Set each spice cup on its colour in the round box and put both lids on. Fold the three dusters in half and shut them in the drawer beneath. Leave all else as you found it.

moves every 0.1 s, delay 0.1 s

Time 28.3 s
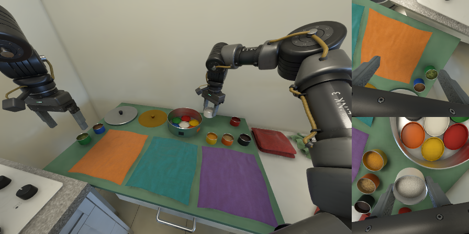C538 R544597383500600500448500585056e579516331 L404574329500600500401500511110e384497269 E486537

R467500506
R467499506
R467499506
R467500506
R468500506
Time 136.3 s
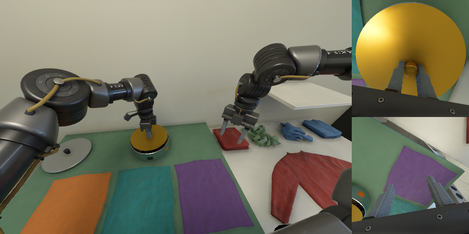C538 R555594333488598487575500434061e616515311 L464621362500600499496501600023e434535310 E486537

hold
hold
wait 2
L499501500
L500503500
L500504500
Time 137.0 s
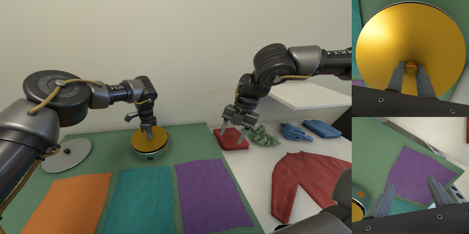C538 R555594333488598487575500434061e616515311 L464621362500600499496501600023e434536310 E486537

L500504500
L500504500
L500505500
L500504500
L500504499
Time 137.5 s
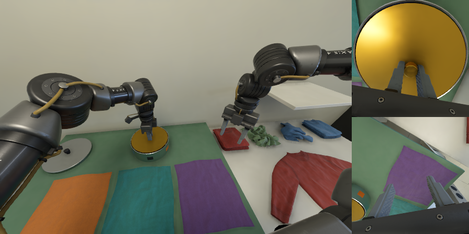C538 R555594333488598487575500434061e616515311 L464624362500600499496501600023e434538310 E486537

L500504499501501500500
L500504500
L500504500
L500504500
L500504500
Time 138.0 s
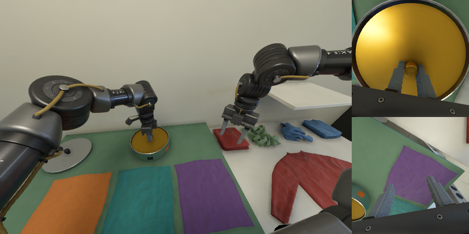C538 R555594333488598487575500434061e616515311 L464626362500600500496500600023e433539310 E486537

L500504500
L500504499
L500504499
L500504500
L500504500
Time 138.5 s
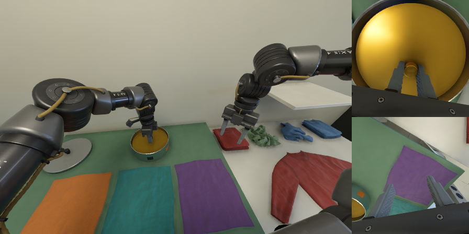C538 R555594333488598487575500434061e616515311 L464629362500600500496500600023e433541311 E486537

L500503500
L500503500
L500504500
L500499500
hold
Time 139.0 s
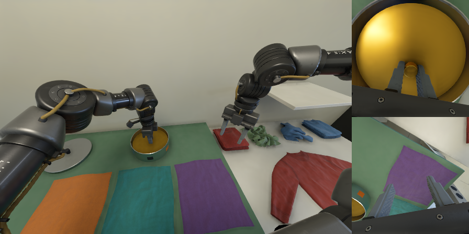C538 R555594333488598487575500434061e616515312 L464630362500600500496500600023e433542311 E486537

hold
L500500499
hold
hold
L500500500500500500519
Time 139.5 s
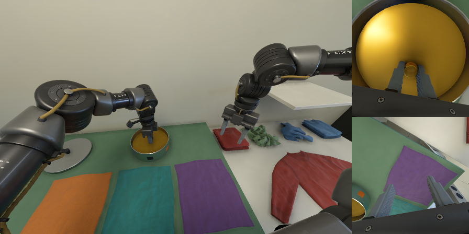C538 R555594333488598487575500434061e616515311 L465630362500600500496500600023e433541311 E486537

hold
hold
hold
hold
hold
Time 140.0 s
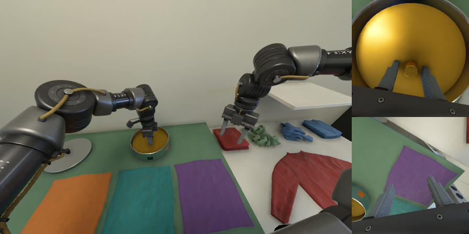C538 R555594333488598487575500434061e616515311 L465630362500600500496500600042e433541311 E486537

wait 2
L499492500
L499482500
L497469500
L492463498
L479468497
L467480495
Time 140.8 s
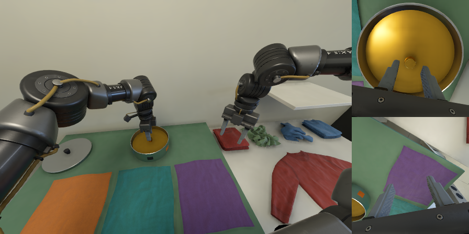C538 R555594333488598487575500434061e616515311 L463619362500600500497500600042e432534309 E486537

L467491495499499499500
L475496497
L488499498
hold
hold
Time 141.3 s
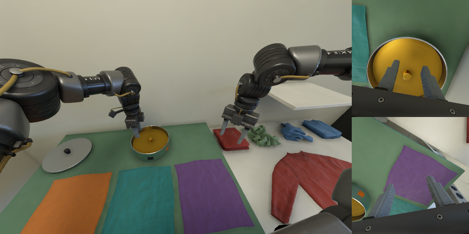C538 R555594333488598487575500434061e617515311 L450613360501600500496500600042e420530307 E486537

L500500500
L498500500
L492500499
L485500498
L476500496
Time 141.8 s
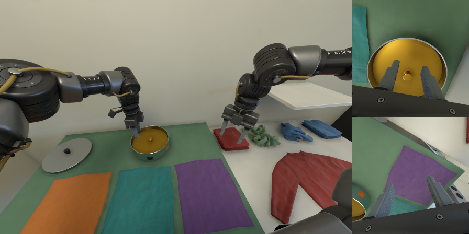C538 R555594333488598487575500434061e616515311 L449613360501600500496500600042e419530307 E486537

L468500495
L460500494e471494490
L455500493
L453499493500500501500
L453499493
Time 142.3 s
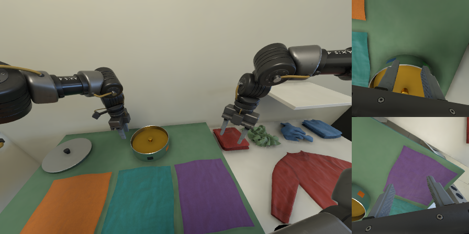C538 R555594333488598487575500434061e616515311 L432613358501600500496500600042e406527303 E486537

L453500493
L453500493
L453500493
L453499493
L452499492e479496486
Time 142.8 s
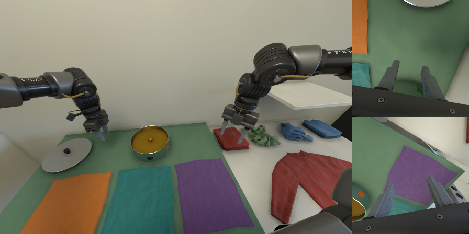C538 R555594333488598487575500434061e616515311 L407613354500600500496500600042e391527296 E486537

L453499493
L453500493
L453501493
L453500493
L453501493e486509493
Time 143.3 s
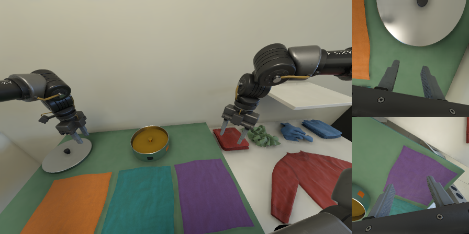C538 R555594333488598487575500434061e616515311 L379613351500600500496500600042e380528289 E486537

L455506494e488514496
L457513496500500501500
L464519499
L472522501e498525506
L481520501
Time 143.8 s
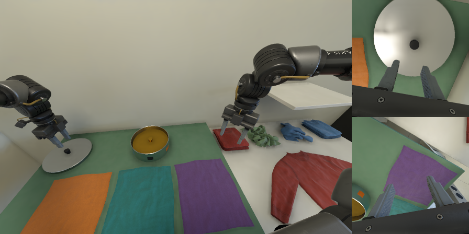C538 R555594333488598487575500434061e617515312 L358619349500600500496500600042e376538290 E486537

L487514501
L494507501
L498502500
hold
hold
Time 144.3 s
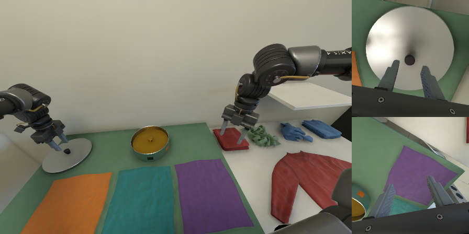C538 R555595333488598487575500434061e616515312 L353624349500600500496500600042e377542292 E486537

L500504500
L500508500
L501514500
L501518500
L501521500e497518501
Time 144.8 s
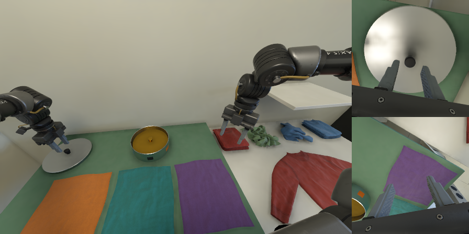C538 R555595333488598487575500434061e616515312 L353628349499600500496500600042e376544292 E486537

L501521499e496517500
L501517499500501499500
L501511500
hold
hold
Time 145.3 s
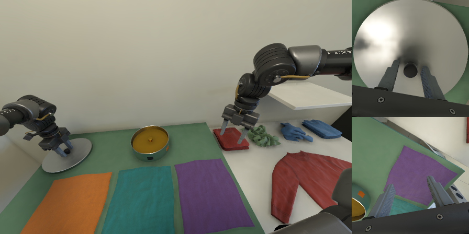C538 R555594333488598487575500434061e617515311 L354637349500600500497500600042e376551292 E486537

hold
L500500500
hold
L500501500
L500502500
L500503500
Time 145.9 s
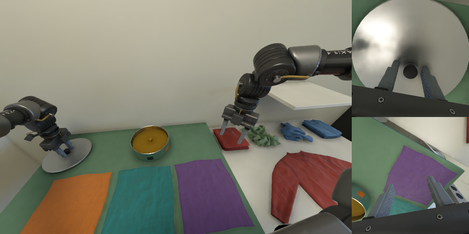C538 R555594333488598487575500434061e616515311 L354637349500600500497500600042e376551292 E486537

L500504500
L500504499
L500500500
hold
hold
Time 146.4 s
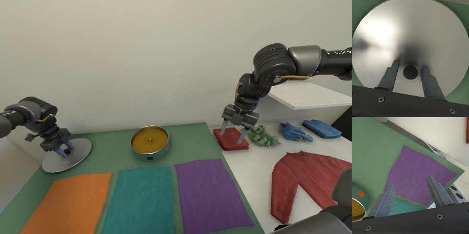C538 R555594333488598487575500434061e616515312 L354638349500600500497500600042e376552293 E486537

hold
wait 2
L500500499500499500460
L500500499500499500460
L500500499500500500460
L500500500500500500461
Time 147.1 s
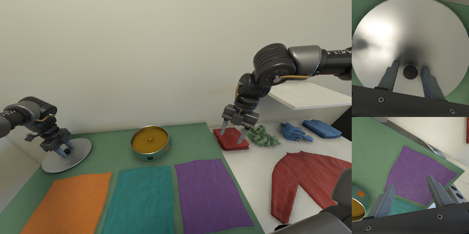C538 R555594333488598487575500434061e616515311 L354638349500600500496500600039e375551292 E486537

hold
hold
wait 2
L499495500
L500489500
L501481500
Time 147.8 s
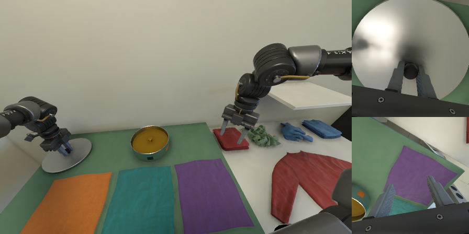C538 R555594333488598487575500434061e616515311 L354637349500600500496500600023e376551292 E486537

L505476500500501501500
L514475501
L523478502
L529481503
L531485503
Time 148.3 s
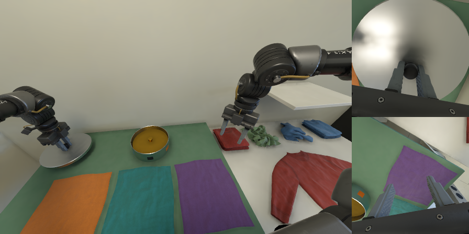C538 R555594333488598487575500434061e616515311 L359627350499600500497500600023e375543291 E486537

L533486503
L533486503
L533486504
L533486504e510486503
L533487503e512482503
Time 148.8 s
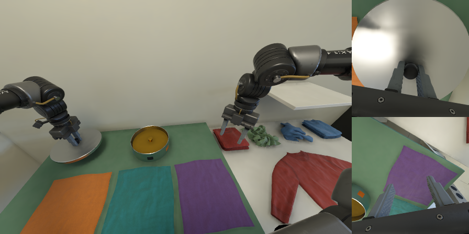C538 R555594333488598487575500434061e616515311 L376619351499600500497500600023e377537291 E486537

L533487503
L534489503
L534491504e514490506
L534493504e516490507
L534495504e517491507
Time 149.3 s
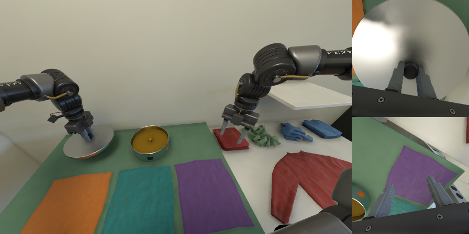C538 R555594333488598487575500434061e616515311 L393614353499600500497500600023e384531293 E486537

L535497504
L535498504
L535499504
L535500504
L535500505
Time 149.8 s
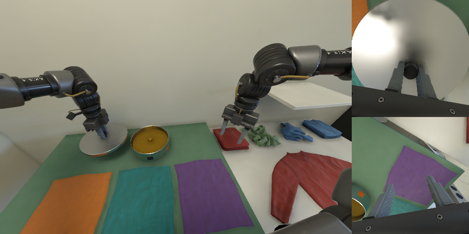C538 R555594333488598487575500434061e616515311 L411612355499600500497500600023e393528298 E486537

L535500505
L536499505e524494507
L535499504e525492506
L535499504e526495507
L534500504
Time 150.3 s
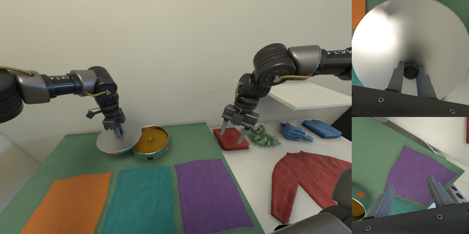C538 R555594333488598487575500434061e616515311 L430612357499600500497500600023e405527302 E486537

L535500504
L535500504
L535499504
L535499504
L535499504
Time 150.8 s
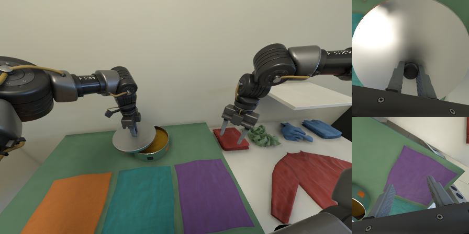C538 R555594333488598487575500434061e616515311 L448613359499600500497500600023e419529306 E486537

L534500504
L528505504
L520510502
L510513501
L502511501
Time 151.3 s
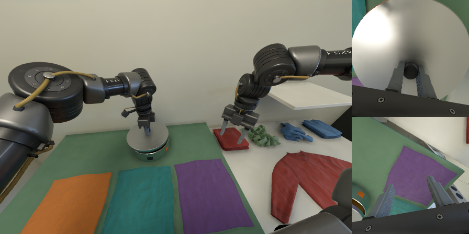C538 R555594333488598487575500434061e616515311 L464615361499600500497500600023e433532309 E486537

L499507500
hold
hold
hold
hold
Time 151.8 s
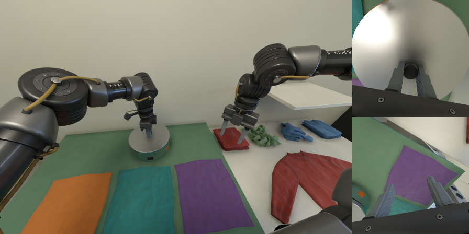C538 R555594333488598487575500434061e616515311 L464618361499600500497500600023e433534309 E486537

L500500500
L500502500500499499500
L501503501
L501503501
L500503500
